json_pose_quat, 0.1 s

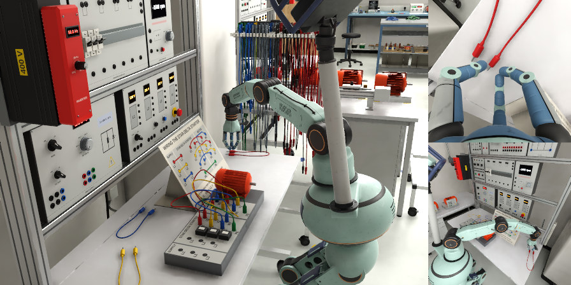R 485 -459 56, 0 0 -100, -32 95 0, 19, tips 0 -34 146, 7 4 147, -9 5 147. Base. Camera -168 1511 881, 33 -87 -36, -94 -34 -3
{"arm": {"position": [0.485, -0.459, 0.056], "rotation": [0.002, -0.162, 0.987, 0.000], "gripper": 0.019, "thumb": [0.000, -0.034, 0.146], "index": [0.007, 0.004, 0.147], "middle": [-0.009, 0.005, 0.147]}, "base": [0.000, 0.000, 0.000]}

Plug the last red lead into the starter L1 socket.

{"arm": {"position": [0.486, -0.459, 0.057], "rotation": [0.002, -0.163, 0.987, 0.000], "index": [0.006, 0.004, 0.146]}}
